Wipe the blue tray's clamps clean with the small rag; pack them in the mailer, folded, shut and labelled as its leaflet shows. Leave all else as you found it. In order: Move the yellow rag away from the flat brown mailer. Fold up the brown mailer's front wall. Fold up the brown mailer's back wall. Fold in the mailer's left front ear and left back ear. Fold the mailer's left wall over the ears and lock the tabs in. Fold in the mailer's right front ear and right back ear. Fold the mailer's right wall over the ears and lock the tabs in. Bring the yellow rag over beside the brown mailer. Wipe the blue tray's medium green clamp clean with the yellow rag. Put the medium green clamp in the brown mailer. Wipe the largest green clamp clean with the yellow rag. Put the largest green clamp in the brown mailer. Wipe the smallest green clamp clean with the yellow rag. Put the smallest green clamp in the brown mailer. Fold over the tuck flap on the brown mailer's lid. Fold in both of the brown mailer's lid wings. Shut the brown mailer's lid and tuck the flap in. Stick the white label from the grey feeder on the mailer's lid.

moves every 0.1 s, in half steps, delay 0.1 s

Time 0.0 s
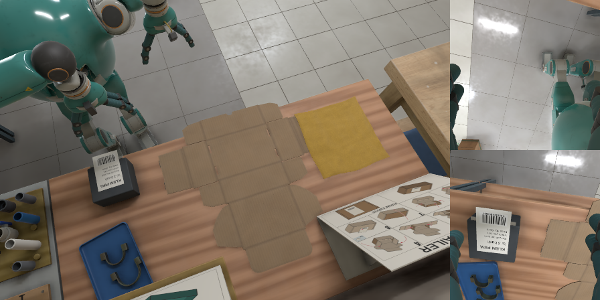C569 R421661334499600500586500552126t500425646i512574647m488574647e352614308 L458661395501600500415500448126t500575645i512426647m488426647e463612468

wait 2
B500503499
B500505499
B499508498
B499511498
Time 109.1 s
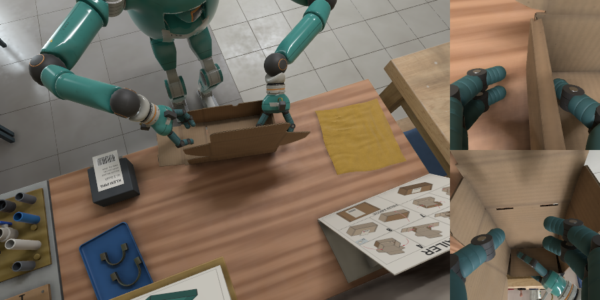C569 R477694345555584505490501599039t500471646i512527646m488526646e378660371 L546703342509560420400502491047t500536645i512472647m488472647e581663451

R586524529503498514500
R584528517505498511500
R583530511508498507500 L500500500t500500501
R580532510507500505500
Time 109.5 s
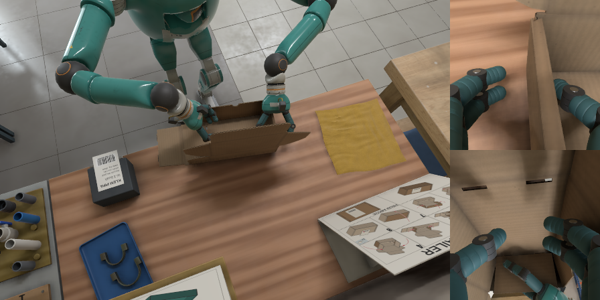C569 R493700349548588508489497599038t500472646i512527646m488526646e393661367 L546703342509560420400502491047t500536645i512472647m488472647e581663451

R580532510507500505500
R580532510507498505500
R578532509505498506500
R561532506504500505500
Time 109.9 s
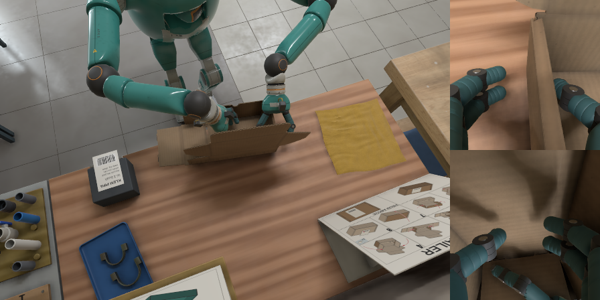C569 R511707351543589514488491599038t500472646i512527646m488526646e414664367 L546703342509560420400502491047t500536646i512472647m488472647e581663451

R544530503
R521530503501500502500
R506534504 Lt500499499
R502534504i500500501 Lt500499499
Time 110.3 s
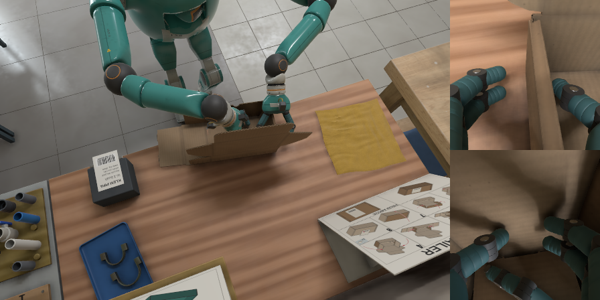C569 R519710351542590514488490599035t500475644i512527646m488526646e425665370 L546704342509559420400502491047t500537646i512472647m488472647e581663451

Rt500496502
Rt500495503i500499502
Rt500494503
hold
Rt500493503i500499502 Lt500498500
Rt500492503i500499502
hold
Rt500491503
Rt500491502
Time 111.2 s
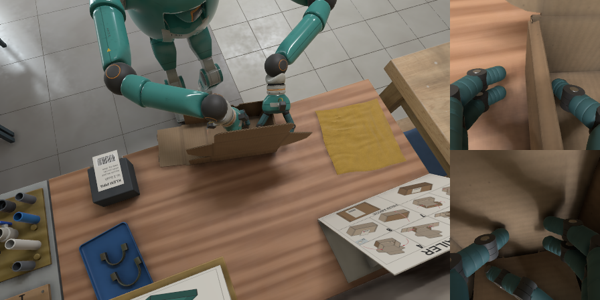C569 R519710351542590514488490599035t500474645i512526647m488526646e425665370 L546704342509559420400502491047t500536645i512472647m488472647e582663451

Lt500498500
R501538502t500490502
R501540502
hold
Rt500490503
Rt500489503i500501502
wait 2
Ri500502502 L499490498
Rt500488503 L499484498e497484495
L498482496e497482495
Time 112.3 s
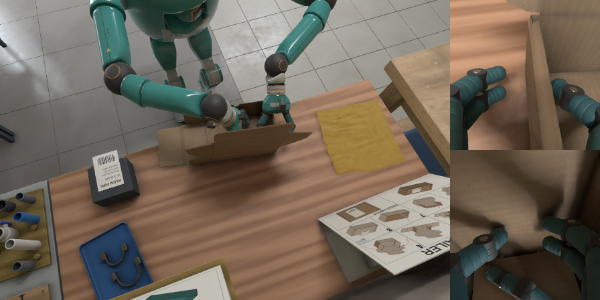C569 R519710351542589514488490599036t500473645i512526647m488526646e425665370 L546704342508559420400502491047t500536646i512472647m488472647e582663451

L501492497e498488496
Rt500488503i500503502 L503496496
Ri500504501 L504494498
hold
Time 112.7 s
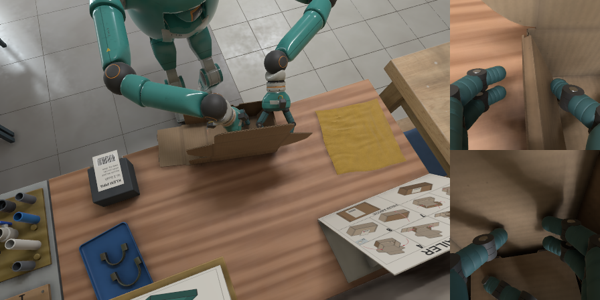C569 R519710352542589514488490599036t500473645i512525647m488526646e425665370 L545700342509559420400502491046t500536646i512472647m488472647e581661451

Rt500487502 L505502496
Ri500504502
L503504496t500499499
Ri500505502
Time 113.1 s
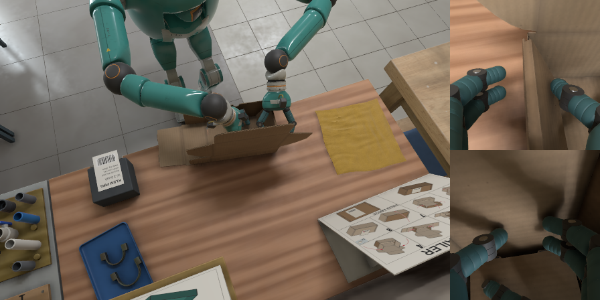C569 R519710352543589514488490599036t500473645i512526646m488526646e425665370 L545699342509560420400502491046t500536646i512472647m488472647e581660451

hold
L505506496
Ri500506502 L505508496
Lt500499500
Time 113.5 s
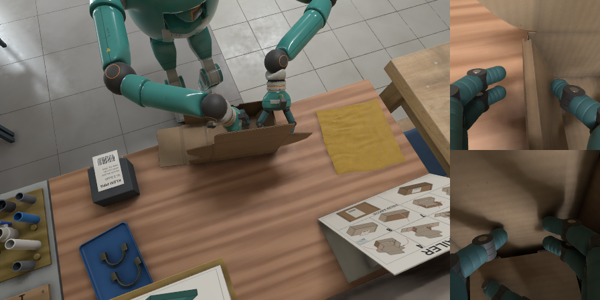C569 R519710352542589514488490599036t500473645i512526646m488526646e425665370 L545699342509560420400502491047t500536645i512472647m488472647e581660451

Rt500488503
Ri500507502 Lt500499501
hold
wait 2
Ri500507503 L502508499505498502500i500506500m500505500
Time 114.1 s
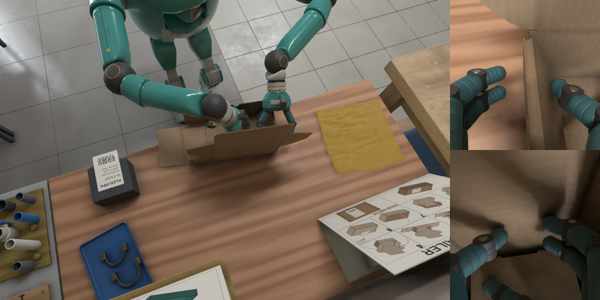C569 R519710351543589514488490599036t500473645i512526646m488526646e425665370 L546700342509560420400502491046t500536646i512472647m488472647e581660451

L499510503510494502500
Ri500508503 L497510504511494504500t500500499i500506500m500505500
L499510503511494504500i500506500m500505500
L499510503511494504500i500506500m500505500
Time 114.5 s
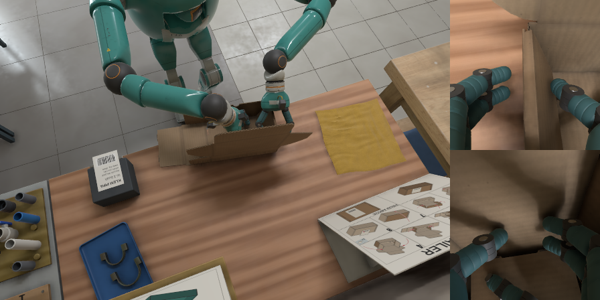C569 R519710351542589514488490599036t500473645i512526646m488526646e425665370 L545701344510565424401501487041t500536645i512478647m488477647e581660450

L497510504512494503500i500506500m500505500
L497510504512494503500t500500501i500506500m500505500
Ri500509503 L499510503510496502500i500506500m500505500
L502508499505498502500i500506499m500505500
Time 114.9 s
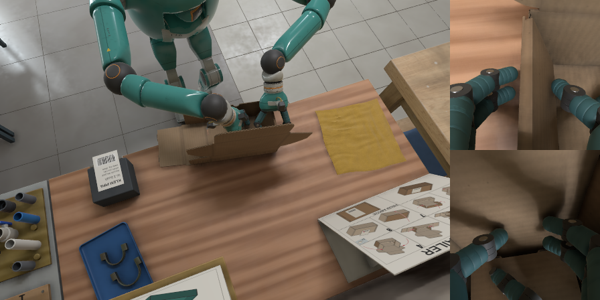C569 R519710351542589514488490599036t500473645i512526646m488526646e425665370 L544703345512571431401500483035t500537645i512485647m488483647e579659447

Li500506500m500505500
Li500506500m500505500
Li500500499m500505500
Ri500510503 Li500499499m500505500
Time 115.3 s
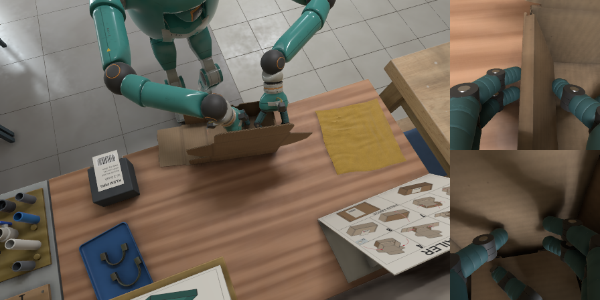C569 R519710351542589514488490599036t500473645i512526646m488526646e425665370 L544703346512572432402500482031t500537646i512490648m488489647e579659447

Rt500487503 Lm500503500
Lt500491498i500509497m500505497
Lt500482496i500515495m500511494
Lt500477493i500518492m500516491
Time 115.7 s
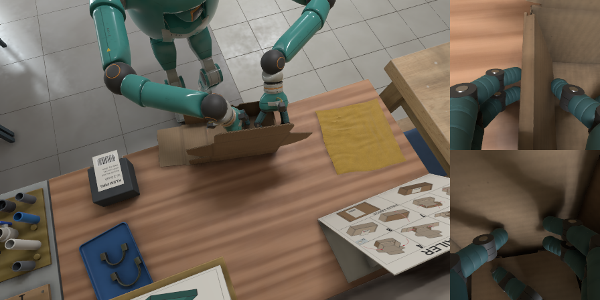C569 R519710351542589514488490599036t500473645i512526646m488526646e425665370 L544703345512572432402500482026t500534645i512491646m488491646e579659447

Lt500483495i500516492m500516492
Ri500511503 Lt500485496i500519492m500517493
Rt500486504 L495500498
hold
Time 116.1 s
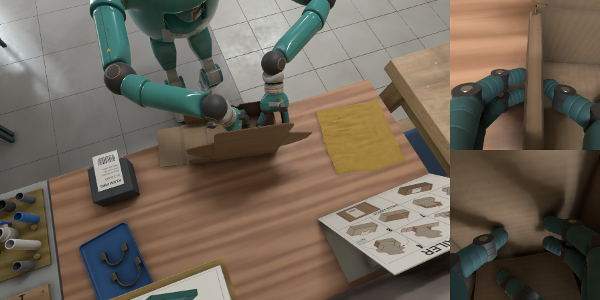C569 R519710351542589514488490599036t500474645i512526646m488526646e425665370 L545703345513572432402500482013t500525644i512495645m488495645e579659447

hold
Lt500482493i500519490m500517491
Rt500485503 Lt500478491i500521488m500520489
Lt500478491i500522488
hold
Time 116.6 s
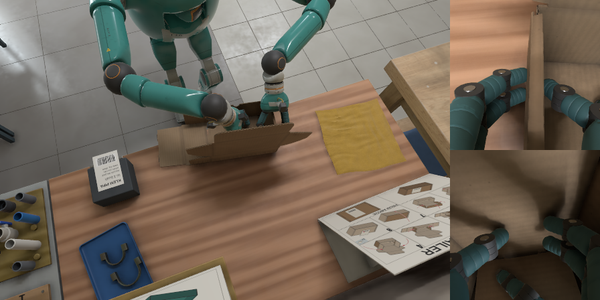C569 R519710351542590514488490599035t500474645i512527647m488526646e425665370 L545703345513572432402501481011t500525644i512496645m488496645e579659447

hold
hold
Rt500484502
Ri500511503
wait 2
L492506497t500481493i500519490m500516492
L492510497t500487495i500515492m500512494
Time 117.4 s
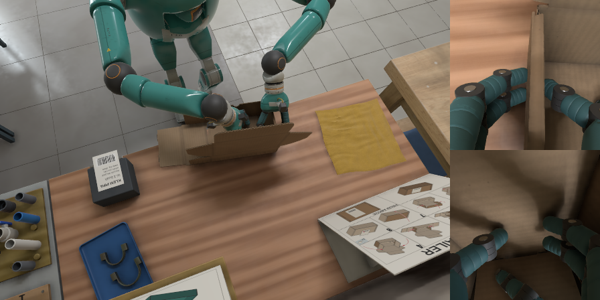C569 R519710351542589514488490599036t500473645i512526647m488526646e425665370 L545703345513572432402501481011t500524644i512497645m488497645e579659447

Ri500512503 L492516497t500491497i500513494m500509496
L492520497t500493498i500511495m500508497
Ri500513503 L492520497t500495499i500510496m500506498
Lt500496499i500509496
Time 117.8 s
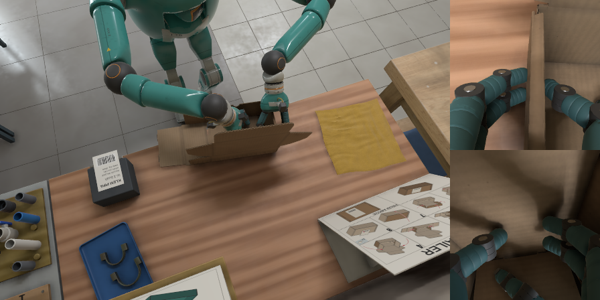C569 R519710352542589514488490599036t500473645i512526646m488526646e425665370 L545704345513571431402500481012t500525644i512496645m488496645e579659447

Lt500496499i500508496m500507497
Ri500514503 Lt500497499
Lm500506497
Lt500497500
Rt500486503 L492520497t500498500i500508497m500506498
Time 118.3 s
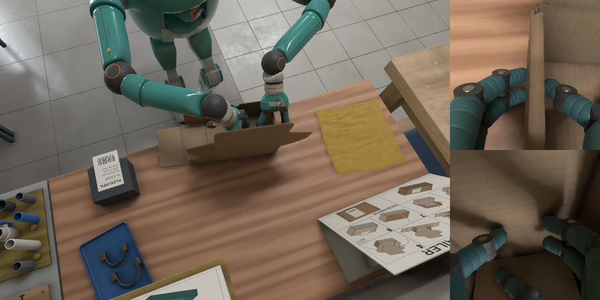C569 R519710352542589514488490599036t500473645i512526646m488526646e425665370 L545704345513571431402500482014t500527644i512496645m488496645e579659447

Ri500515503 L494526496
Rt500487502 L494530496m500505498
L496530497
L496534497
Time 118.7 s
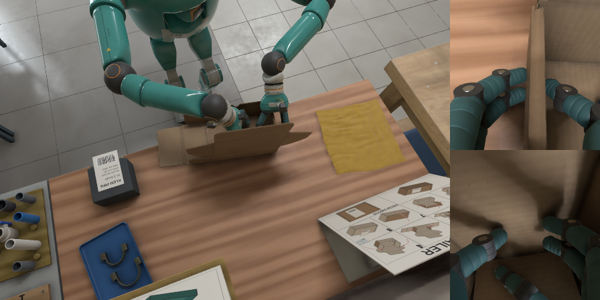C569 R519710352542589514488490599036t500473645i512526646m488526646e425665370 L545705345513571431402500482015t500527645i512496646m488495646e579660447

Ri500516503 L496534497t500496499i500506498
L496534497
hold
hold
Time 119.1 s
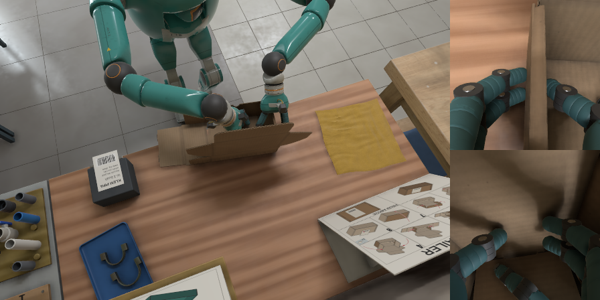C569 R519710352542589515488490599036t500472645i512526646m488526646e425665370 L545705346512572432402500482015t500527644i512495646m488495645e579660447

Rt500488503i500517503 L497534495495500498500t500497499i500506498m500504498
L498536492482500495500t500498500m500504499
L500540491480500496500t500499500i500505498m500503499
Li500505498
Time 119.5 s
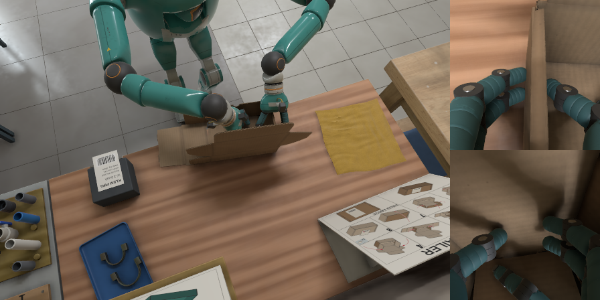C569 R519710352542589514488490599037t500472645i512527646m488526646e425665370 L545705345512568428402499482017t500528645i512495647m488494646e580661448

Ri500517502
L502544495487498495500
Rt500489502
Ri500513502 L502544495t500499500
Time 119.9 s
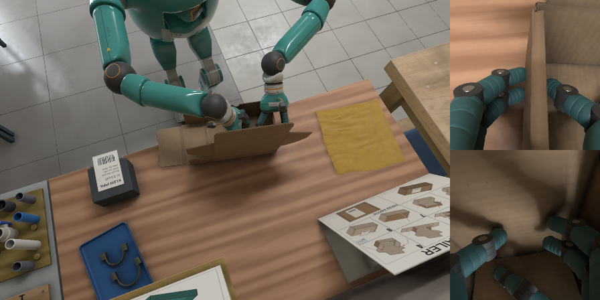C569 R519710352543589514488490599039t500473645i512532647m488526646e425665370 L545704345512568428402499482017t500528645i512494647m488494646e580661448

Rt500498501i500502501m500499500
Rt500504499i500495499m500496499
Rt500509498i500491498m500493498
Rt500510498i500489499m500493499 Li500505498
Rt500510498i500488499m500495499
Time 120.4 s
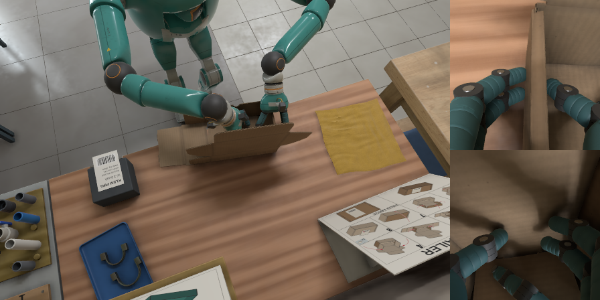C569 R519710351543589514488490599036t500474644i512532646m488523645e425665370 L545704345512568428402499482017t500529645i512494647m488494646e580661448

Rt500505499i500490500m500498500 L502544495495498498500t500491498i500510496m500508497
Rt500499501i500493501m500501501 L503542496505498497500t500481493i500517491m500516492
Rt500495502i500494502m500504501 L503538496510498497500t500475490i500522488m500521489
Rt500494502i500496502m500504501 L498532496511500499500
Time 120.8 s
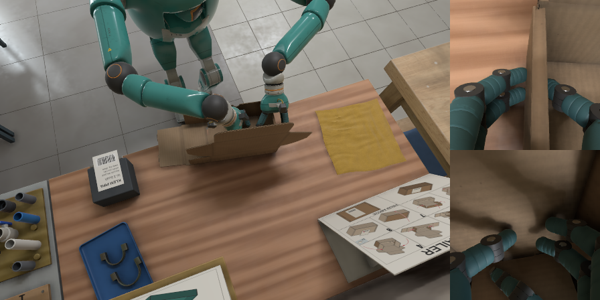C569 R519711353542589516487488598024t500483642i512529644m488519645e426665370 L545705345512572431402500482011t500524644i512496646m488496645e579660447

Rt500493503m500504501 L496526500507500501500t500479491i500521489m500519490
Rt500492503i500497502m500503501 L496522500504500500500i500520490
Rm500503501 L496518500
Rt500491503i500498502m500502500 L496514500
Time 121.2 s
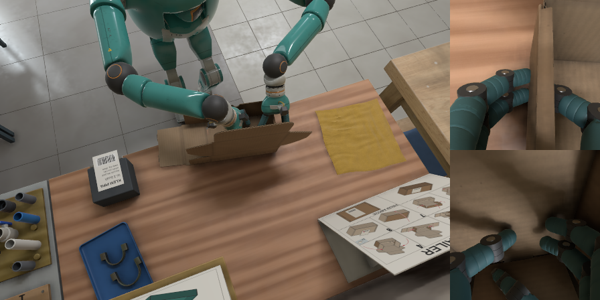C569 R519711353542589517487488598026t500482642i512528644m488523646e426665370 L546706345513575435402500481004t500521642i512500644m488500644e578659446

L496510500
Rm500501500 L496506500
L496504500
Rt500490503m500501500
hold
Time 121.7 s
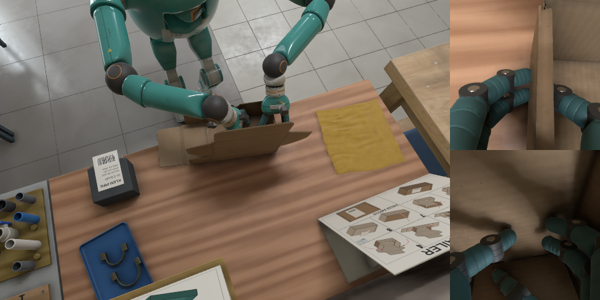C569 R519711352542589517487488598028t500482642i512529644m488526646e426665370 L546705345514575435402501481004t500521643i512500645m488500645e578659446

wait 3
L496512500498502501500t500483493i500517491m500515492
L496522500495500498500t500486495i500515493m500513493
L497532499492500497500t500488496i500513494m500511494
Ri500499502 L497542499492500497500t500489496i500512494m500510495
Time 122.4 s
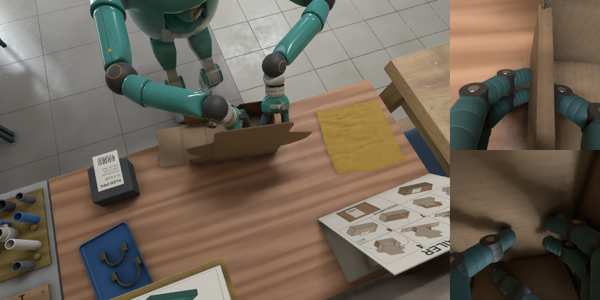C569 R519710353542589517487488598028t500482642i512528644m488526646e426665370 L546705345514573433402501480004t500521643i512500645m488500645e578660446

L497550499494498496500t500490497i500511495
L497556499490498494500m500509496
L498558501485496492500t500490497i500510495
L498562501484496490500t500490497m500508496
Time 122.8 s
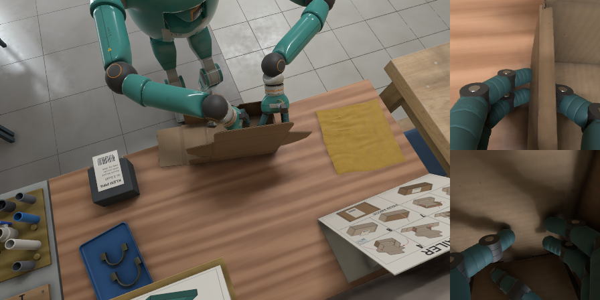C569 R519710353542589516487488598029t500481642i512528644m488526646e426665370 L546705345514570430402501481005t500523643i512501645m488500644e579661447

L496564502484494490500t500490497i500509496m500507497
L495566503484490494500
R500536491 L492568506486488498500
L490570507m500504498
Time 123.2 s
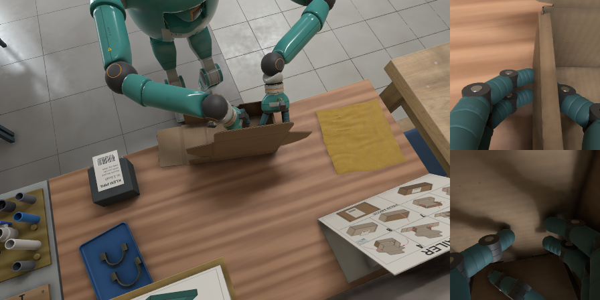C569 R519710353542589516487488598029t500481642i512528644m488526646e426665370 L547704344516563424402505483006t500526644i512503645m488503643e580662449

L489570510
Li500506496
L489572510
hold
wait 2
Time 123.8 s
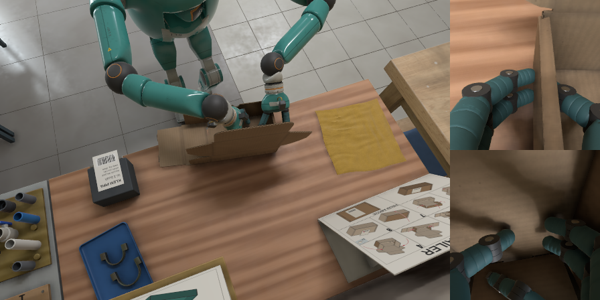C569 R519710353542589516487488598029t500481642i512528644m488526646e426665370 L547704344516562423402505483006t500526645i512503644m488504643e580662449

L486568503507482501500t500490497i500505498m500502499
L483566497520478504500t500491497i500504498m500501499
L480558492521478503500t500492498i500502499
L483546484520480495500t500493499m500501500
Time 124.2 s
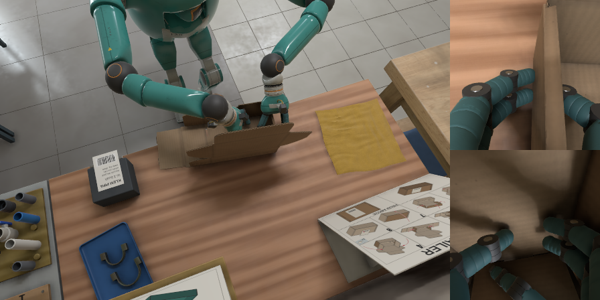C569 R519710352542589515488489599030t500479643i512526644m488526646e426665370 L546706345516571431402501478007t500526644i512503644m488502644e579662447

L489538483511484490500t500494499i500502499m500501500
L491534486504486489500
Lt500494499i500501500m500499500
hold
